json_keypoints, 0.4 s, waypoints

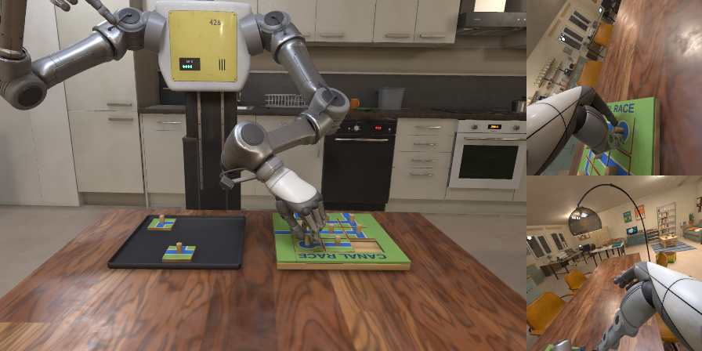R 594 -150 493, 22 75 -62, 98 -18 13, 104, tips 9 -10 133, 25 112 135, 7 113 135, -11 113 131. L 663 266 45, -22 32 -92, -74 -67 -6, 8, tips 16 -33 134, 16 -68 136, 7 -47 79, -11 -44 71. Camera 1333 140 351, -97 5 -25, 5 100 1
{"right": {"points": [567.5, -240.7, 567.3, 533.4, -139.2, 485.0, 654.1, -161.6, 500.5], "thumb": [8.8, -9.9, 133.1], "index": [24.9, 112.2, 134.9], "middle": [6.5, 112.7, 135.3], "ring": [-11.4, 113.1, 131.4]}, "left": {"points": [688.9, 227.2, 155.4, 652.1, 256.6, 44.1, 673.0, 275.4, 45.7], "thumb": [15.7, -33.2, 134.5], "index": [16.4, -68.1, 135.7], "middle": [6.7, -46.9, 78.7], "ring": [-10.6, -43.8, 70.7]}}

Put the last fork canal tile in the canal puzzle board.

{"right": {"points": [567.5, -241.2, 567.3, 533.4, -139.8, 485.0, 654.1, -162.0, 500.5]}, "left": {"points": [682.1, 181.1, 187.7, 650.3, 215.7, 76.4, 674.7, 231.1, 78.0], "thumb": [15.6, -31.8, 133.7], "index": [16.4, -69.2, 134.9], "middle": [6.7, -46.9, 79.4], "ring": [-10.6, -43.8, 71.7]}}
